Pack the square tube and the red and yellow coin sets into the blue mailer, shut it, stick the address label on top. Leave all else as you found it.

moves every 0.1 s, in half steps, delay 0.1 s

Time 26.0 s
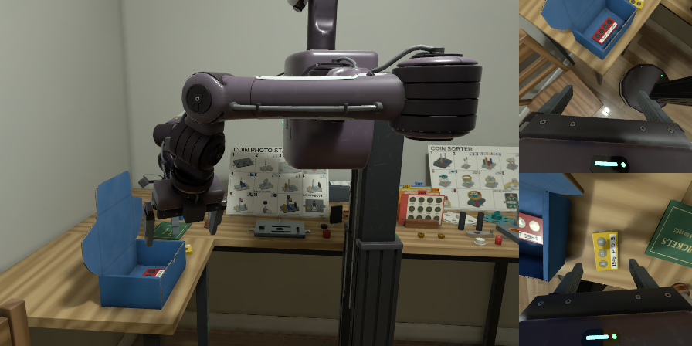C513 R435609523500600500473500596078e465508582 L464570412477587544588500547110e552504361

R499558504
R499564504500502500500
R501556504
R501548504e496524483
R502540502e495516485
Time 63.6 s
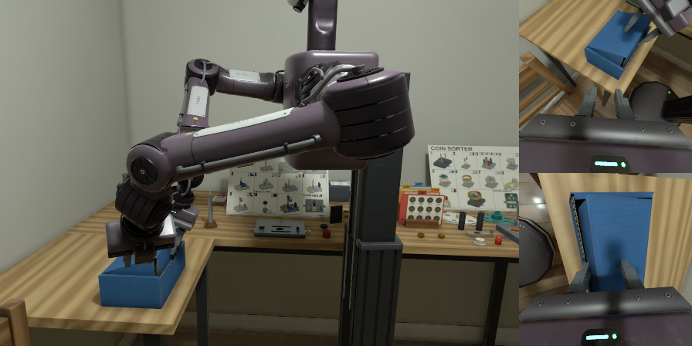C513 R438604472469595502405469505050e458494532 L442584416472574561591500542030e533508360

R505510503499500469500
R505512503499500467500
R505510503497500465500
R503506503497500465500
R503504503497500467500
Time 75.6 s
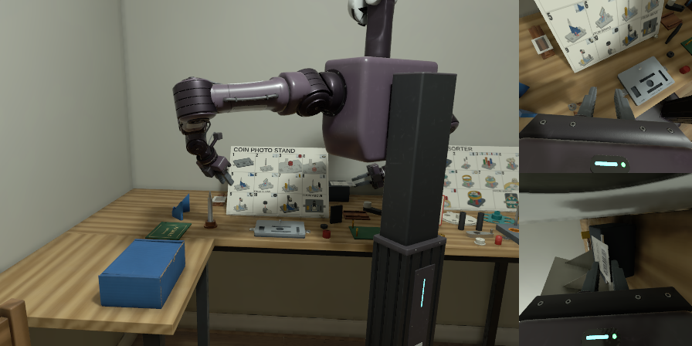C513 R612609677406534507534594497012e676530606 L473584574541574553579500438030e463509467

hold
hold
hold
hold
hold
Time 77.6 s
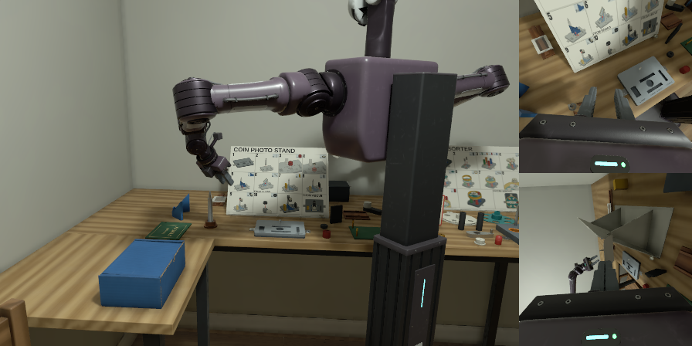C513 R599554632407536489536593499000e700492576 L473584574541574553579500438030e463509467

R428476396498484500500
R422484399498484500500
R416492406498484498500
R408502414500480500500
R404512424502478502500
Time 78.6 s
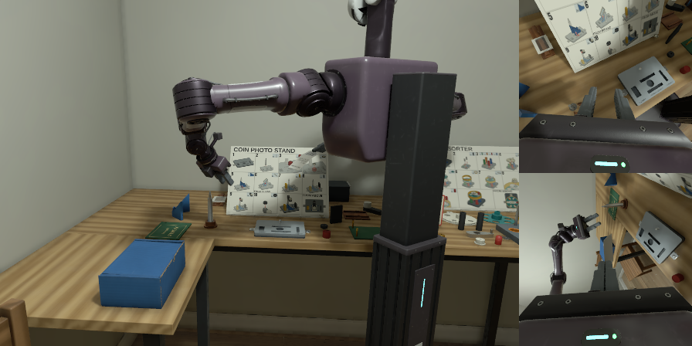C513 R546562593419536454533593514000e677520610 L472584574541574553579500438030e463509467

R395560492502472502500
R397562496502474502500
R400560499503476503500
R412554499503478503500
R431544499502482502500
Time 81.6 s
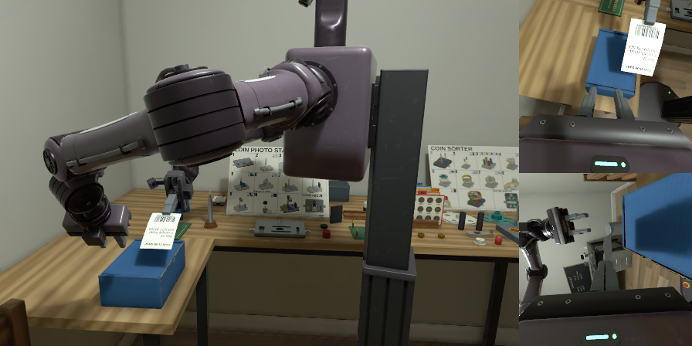C513 R441582476495535406502594535000e512534577 L422585437497574567600500504030e485509350

hold
hold
hold
hold
hold
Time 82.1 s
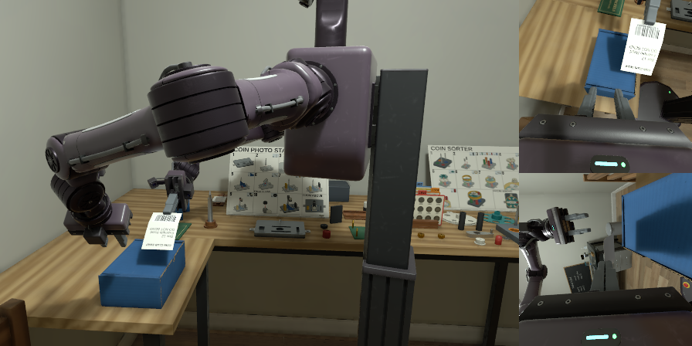C513 R441582477495535406502594535000e512534577 L422585437497574567600500504030e485509351

hold
R499500504 L503498503
R480508508
R458518513500502500500
R450522516
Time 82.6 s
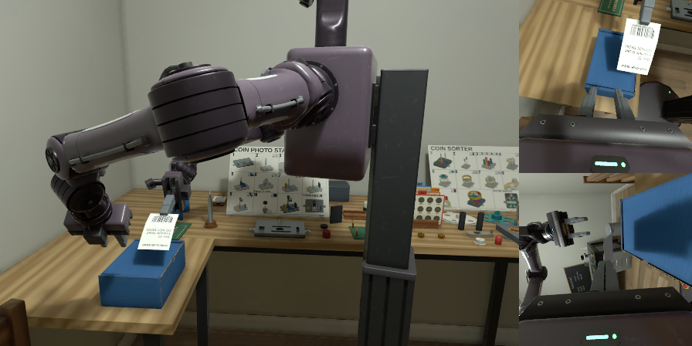C513 R436584478494535406502594535000e508534575 L422584438497574567600500504030e485509351

R451522516498502502500
R471512510
R495502505500502500500
hold
hold
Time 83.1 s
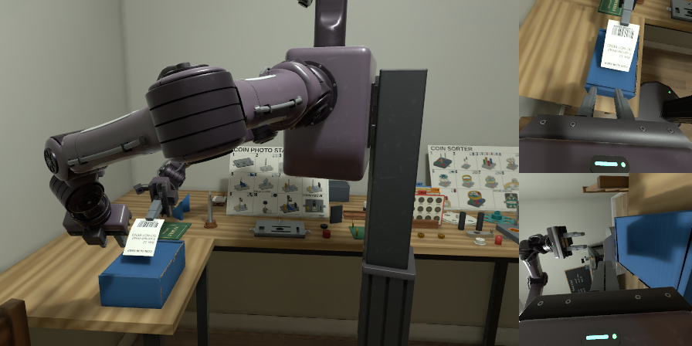C513 R429587480493534406503594534000e505534571 L422584438497574567600500504030e485509351

hold
hold
hold
R502500502
hold
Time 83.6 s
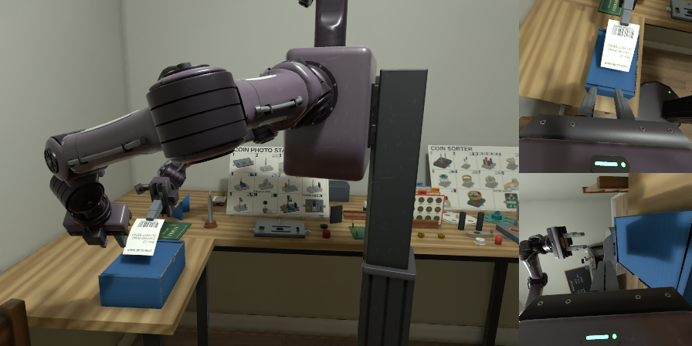C513 R429588481493534406503594534000e504534570 L422585438497574567600500504030e485509351

hold
hold
R504508501 L505506515500496500500
R504518499 L508514530500494500500
R504526499500502500500 L511520543500492500500
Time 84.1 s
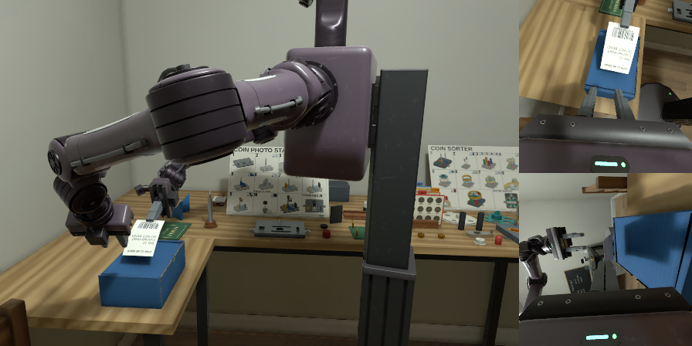C513 R429590480493534406503594534000e504535570 L423586441496574567600500506030e484510351

R502528500 L512522550500490502500
R503528505 L513524554500490502500
R504526509 L513526554500490500500
R503528513 L513526554500490500500
R503528513 L513526552500488500500
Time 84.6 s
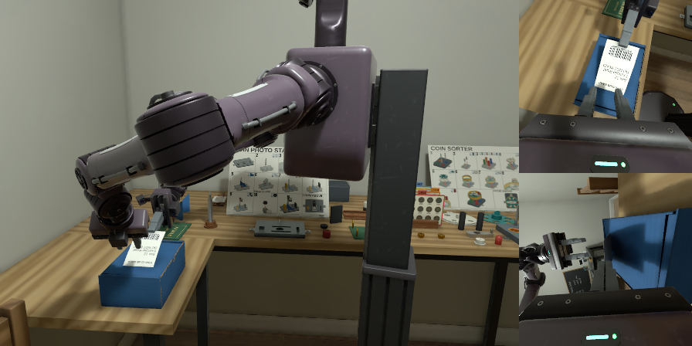C513 R429598482492534406503594534000e504538567 L426594455489574566599500516030e480518355

R504526511 L512528548500488500500
R505524507 L510528539500490502500
R505522505 L507528524
R503516505 L505528513
R503510503 L503528507
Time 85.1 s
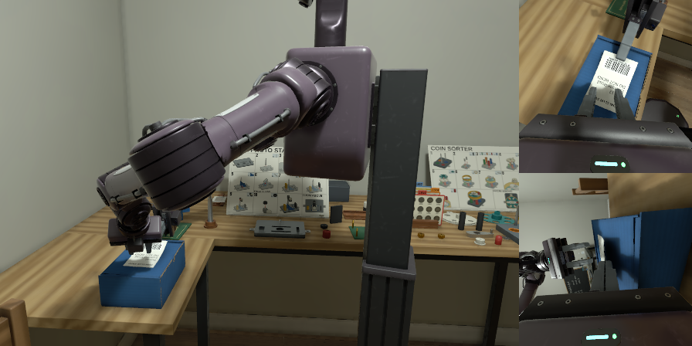C513 R429605484492534406503594534000e503540565 L427602464485574565597500523030e477525359

R504504501 L502526500
L502518500
L504510501
L504508501
L502508500
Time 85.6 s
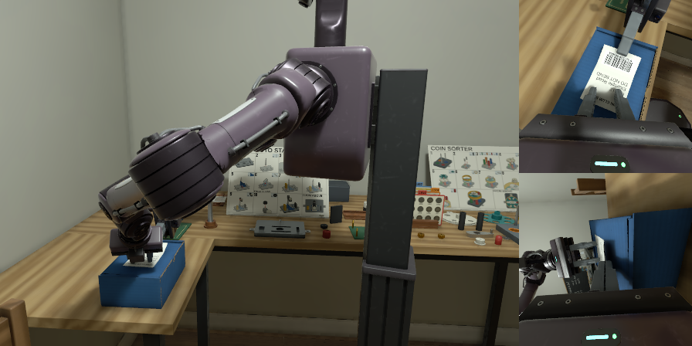C513 R429605484492534406503594534000e503540565 L427607464484574565597500523030e477528360

R502500500
L502508500498500498500
hold
R502498500
R502498500500498500514
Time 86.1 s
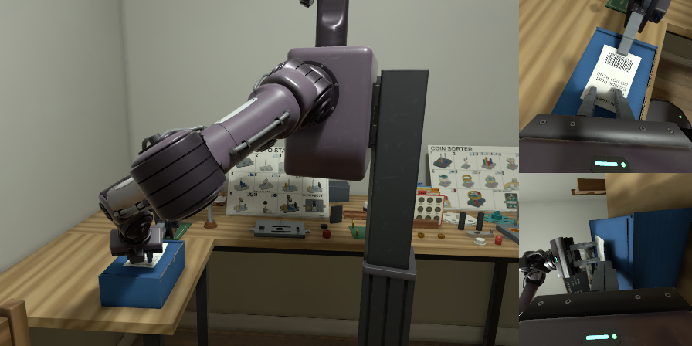C513 R429606484491534406503594534000e503540564 L427607464485574566597500523030e477528360

R502496500
R502494500
hold
R503498503
R503496503
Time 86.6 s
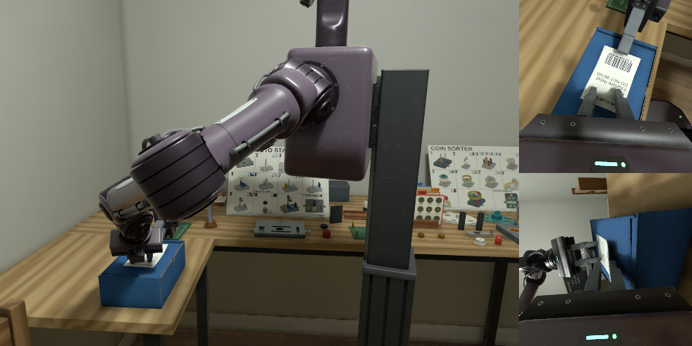C513 R429605484492534406503594534014e503540564 L427607464485574566597500523029e477528360

R503494507
R502492519
R503492531
R504490536
R505484534
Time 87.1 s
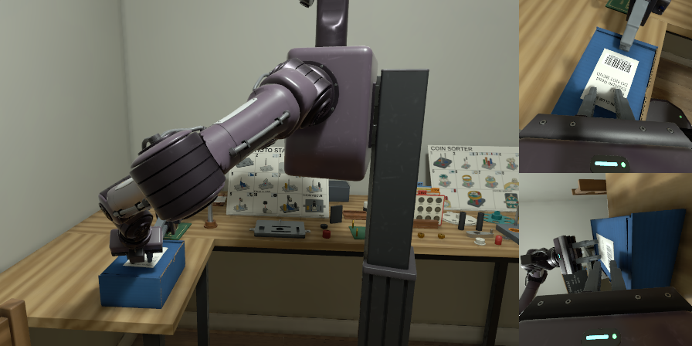C513 R430603490492534406503594534014e504538567 L427607464485574566597500523030e477528360

R505470526
R504460517e509478524
R502472509e503482515
hold
hold
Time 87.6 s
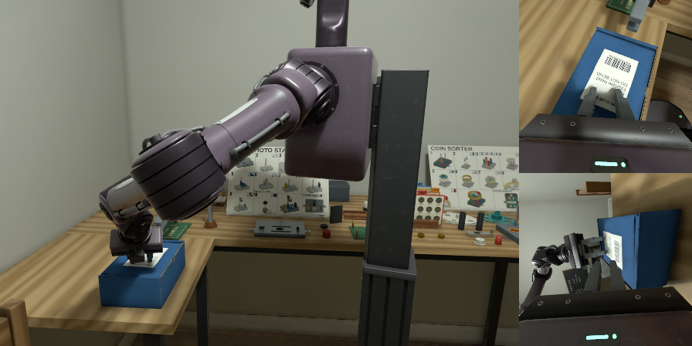C513 R430597493492534406503594534014e506535572 L427607464484574566597500523030e477528360

hold
R504504472513500499486 L503494497
R504508444527500498500 L503484488
R504508423535500497500 L499482469
R507510413537500498500 L499490449
R509512412539500498500 L499498447
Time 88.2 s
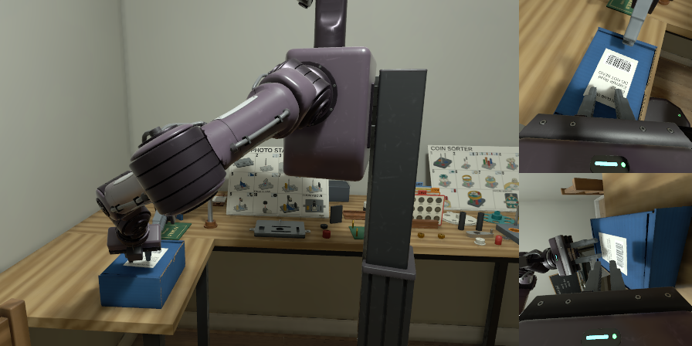C513 R430599480493553415505585553000e500532567 L427605460485574565597500523030e479523357

R508514418540500496500e446472437 L499504457
R504514433533502497500 L499510477
R502514453525502499500 L501516496
R504518474515500499500 L503518505
R503520486 L503514503
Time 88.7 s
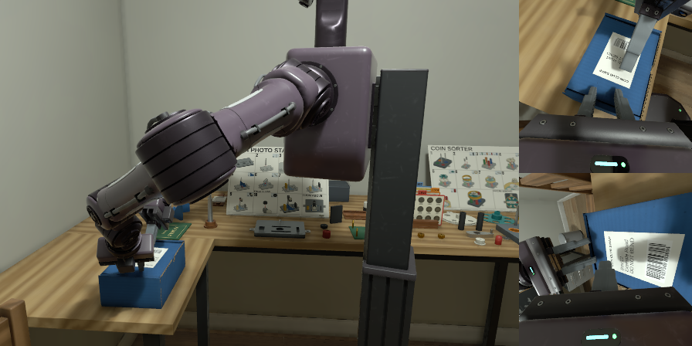C513 R431603461494576435507565576000e490528553 L426607452485574565597500523030e481521355

R504524493 L506514501
R500524498
R501514513 L504514501
R504508529
R505508552 L506514501
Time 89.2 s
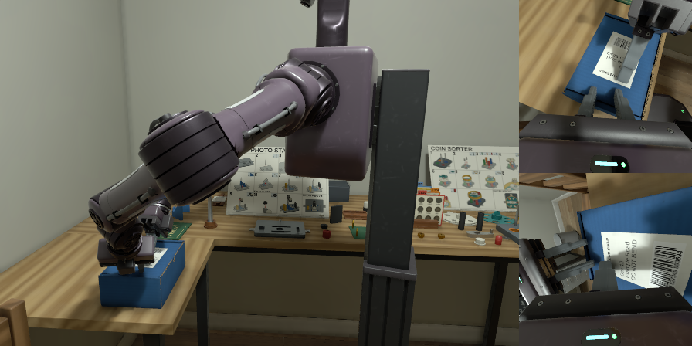C513 R432607460494576435506565576000e491530552 L426607452484573566597501523030e481522355

R505508569
R506508577e516488540
R508508575
R508508575
R506510575
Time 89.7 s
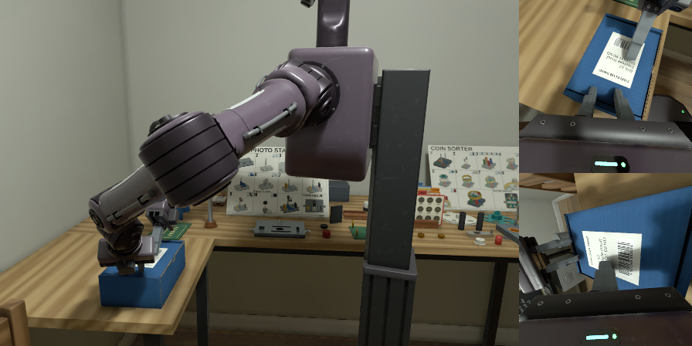C513 R433607476494576435506565575000e496528563 L426607452484573566597501523030e481522355

R507508571
R507506563
R504496538
R497482503
R484476453e470490467
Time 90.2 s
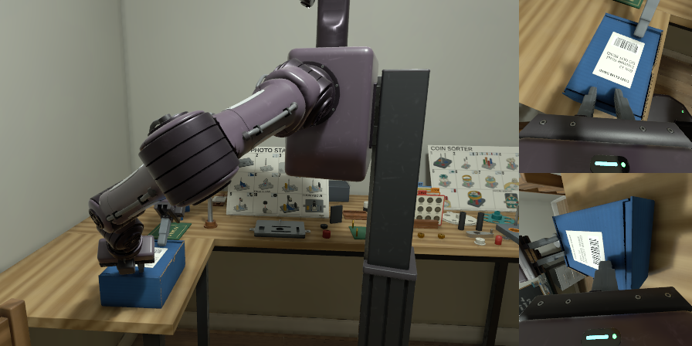C513 R434607489494576435507565576000e499526569 L426607452484574566597501523030e481522355

R471482416e458492440
R464492402
R466502404
R473510425
R481514447
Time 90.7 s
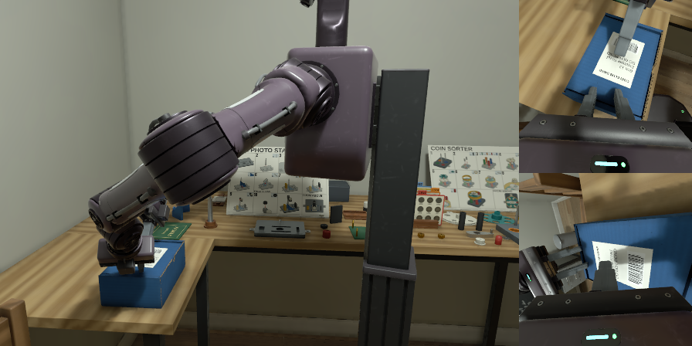C513 R425605465495576436507564576000e488527549 L426607452484573566597501523030e481521355

R489518473
R499516496
R502510517
R505508532
R506510557
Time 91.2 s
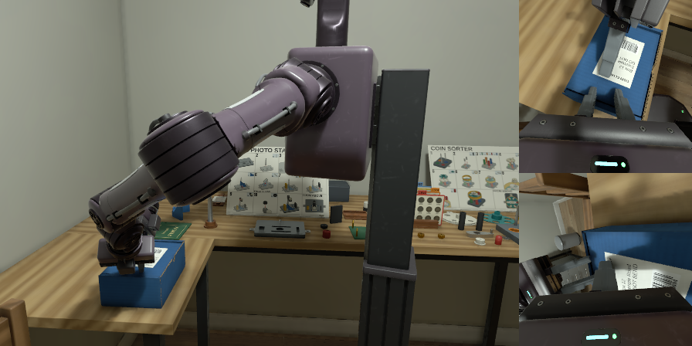C513 R423607461494575435506566575000e487528545 L426607452484573566597501523030e481522355

R507510573e511490541
R507510579
R507510579
R508510577
R508510577
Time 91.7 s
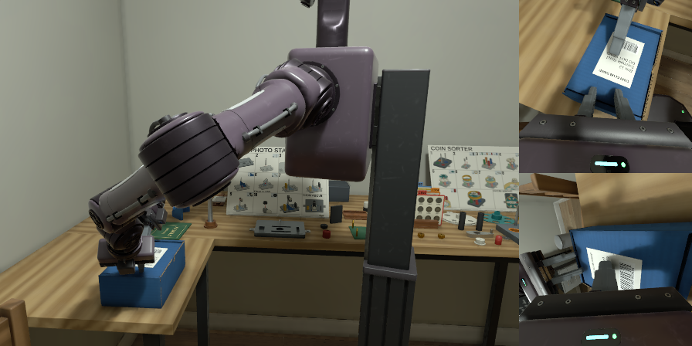C513 R424607476494575434505566575000e491526557 L426607452484573566597501522030e481522355

R508510575
R508510567
R506510546
hold
hold
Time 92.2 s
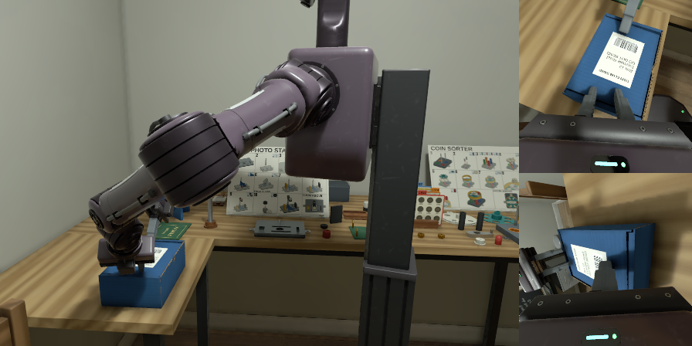C513 R426607489494575434505566575000e494526563 L426607452484573566597501522030e481522355

hold
R504482511504502499540 L506488501497500497530
R504456511504502499540 L506460499
R510440512500500500540e504468521 L506438491
R522442521500498500540e512466529 L516438475
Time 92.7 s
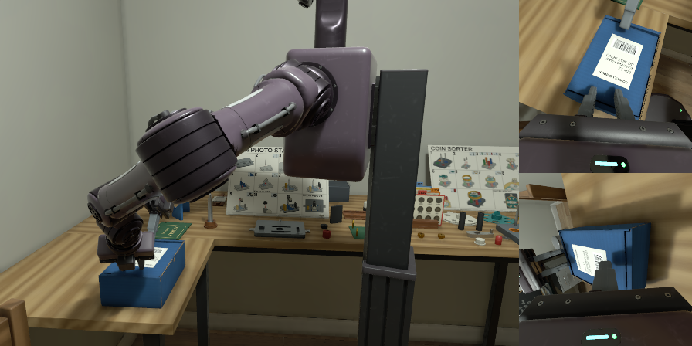C513 R425602491494576436507565576000e496522567 L426602452485574565597500522030e482517353

R534448540500500500540e524474542 L522446456
R541454558500500500540e538476551 L528452439
R542456569500500500534e544474553 L532454429
R544458569 L532456429
R540460562 L529460435
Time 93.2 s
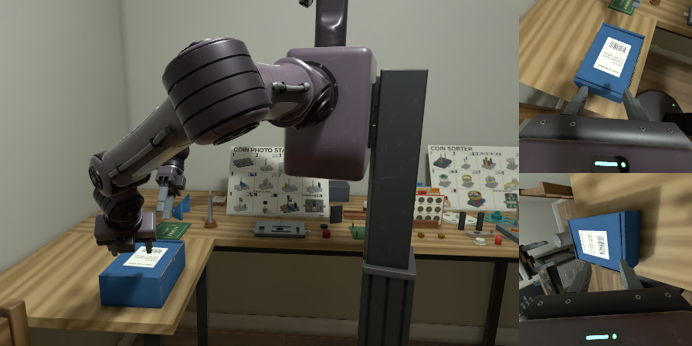C513 R435588504494577436507564576060e508514581 L433588436484575565597501523060e495495347

R534468550 L526468444e544452497
R520482529 L515482468
L504494491
hold
hold
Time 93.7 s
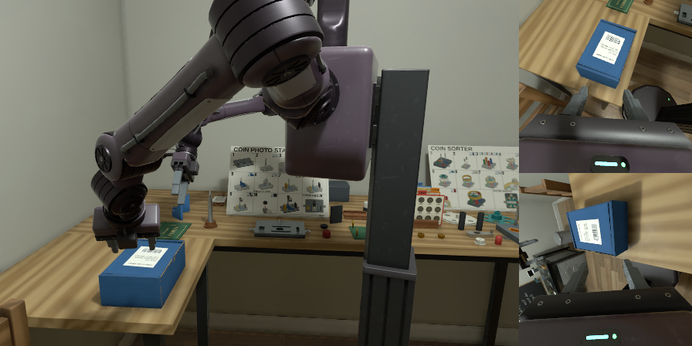C513 R440582513494576436507564576060e513512586 L436582426485574565597500523060e502488346

hold
hold
R507498504 L508498502
L506500499
hold
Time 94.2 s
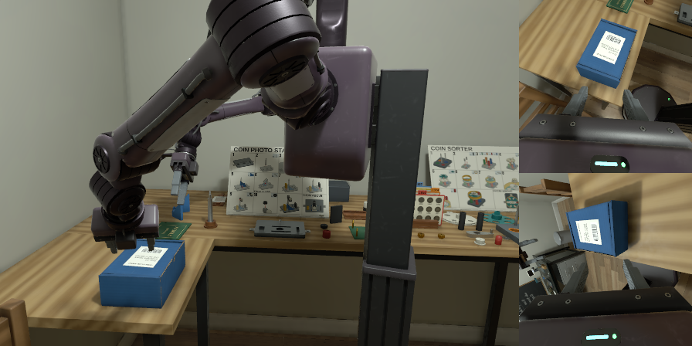C513 R441583513494576436507564576060e513512586 L437582426485574565597500522060e502488346

hold
R504500501
hold
hold
hold
